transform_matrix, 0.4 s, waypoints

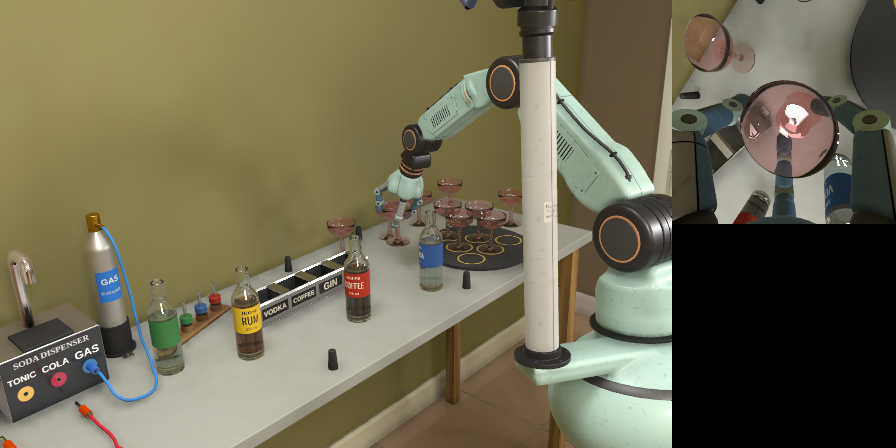R 644 251 149, 38 19 -90, -61 -68 -40, 57, tips 0 -45 147, 34 20 147, -21 12 147. Base. Camera -996 697 776, 92 -16 -35, -19 -98 -6
matrix: 0.692 -0.611 0.383 0.644 -0.707 -0.682 0.190 0.251 0.145 -0.402 -0.904 0.149; gripper: 0.057; thumb: 0.000 -0.045 0.147; index: 0.034 0.020 0.147; middle: -0.021 0.012 0.147
base: 0.000 0.000 0.000

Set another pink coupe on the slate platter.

matrix: 0.639 -0.659 0.397 0.632 -0.755 -0.635 0.161 0.198 0.146 -0.403 -0.904 0.189; gripper: 0.042; thumb: 0.000 -0.042 0.147; index: 0.030 0.016 0.146; middle: -0.017 0.010 0.146
